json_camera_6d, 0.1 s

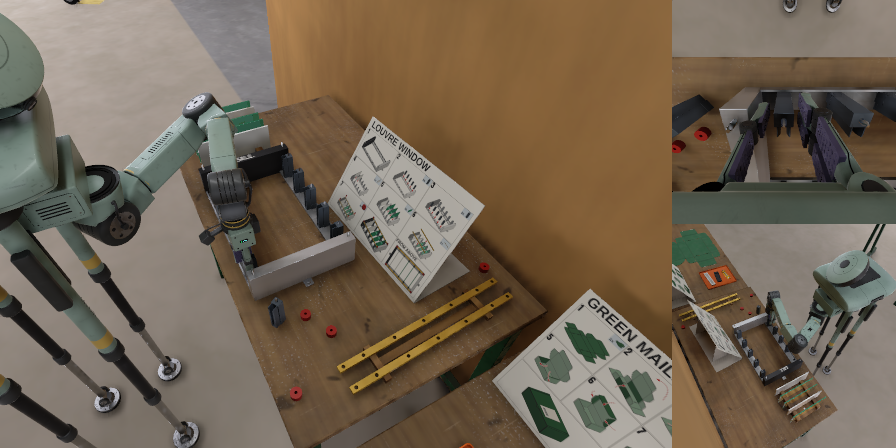R -223 93 1008, 0 69 72, -46 -64 61, 36. Base. Camera 871, 0 -69 -72
{"arm": {"position": [-0.223, 0.093, 1.008], "rotation": [-0.887, 0.331, -0.320, -0.461, -0.643, 0.612], "gripper": 0.036}, "base": [0.000, 0.000, 0.000]}

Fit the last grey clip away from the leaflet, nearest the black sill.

{"arm": {"position": [-0.222, 0.074, 0.984], "rotation": [-0.883, 0.337, -0.326, -0.469, -0.640, 0.609], "gripper": 0.042}, "base": [0.000, 0.000, 0.000]}
